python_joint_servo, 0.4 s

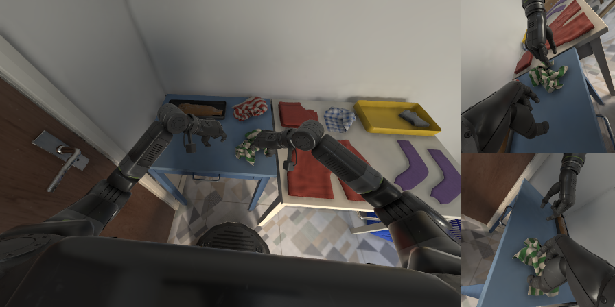R joints 40 39 -50 110 59 -61 -23, 442 -85 840, 18 1 -98, 32 95 7, 28, tips 15 17 125, 15 76 125, 6 43 74, -10 40 66, -21 39 60. L joints 31 29 -31 110 53 -75 -23, 460 104 864, 15 -1 -99, -45 89 -7, 28, tips 15 -17 125, 15 -76 125, 6 -43 74, -10 -40 67, -22 -39 60. Torso joints 296. Base. Head 5 55. Camera 82 6 1373, 54 5 -84, 9 -100 0
right.servo_j([0.696, 0.681, -0.879, 1.918, 1.031, -1.060, -0.393])
right.gripper.move(0.028)
right.move_thumb(0.015, 0.017, 0.125)
right.move_index(0.015, 0.076, 0.125)
right.move_middle(0.006, 0.043, 0.074)
right.move_ring(-0.010, 0.040, 0.066)
right.move_little(-0.021, 0.039, 0.060)
left.servo_j([0.545, 0.514, -0.535, 1.916, 0.918, -1.317, -0.409])
left.gripper.move(0.028)
left.move_thumb(0.015, -0.017, 0.125)
left.move_index(0.015, -0.076, 0.125)
left.move_middle(0.006, -0.043, 0.074)
left.move_ring(-0.010, -0.040, 0.067)
left.move_little(-0.022, -0.039, 0.060)
torso.move(0.296)
base.move(0.000, 0.000, 0.000)
head.move(0.087, 0.958)

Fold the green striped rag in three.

right.servo_j([0.729, 0.644, -0.933, 1.849, 1.139, -1.073, -0.599])
left.servo_j([0.564, 0.522, -0.565, 1.896, 0.967, -1.324, -0.508])
left.gripper.move(0.027)
left.move_thumb(0.015, -0.017, 0.124)
left.move_index(0.015, -0.077, 0.125)
left.move_ring(-0.010, -0.040, 0.066)
left.move_little(-0.021, -0.039, 0.060)
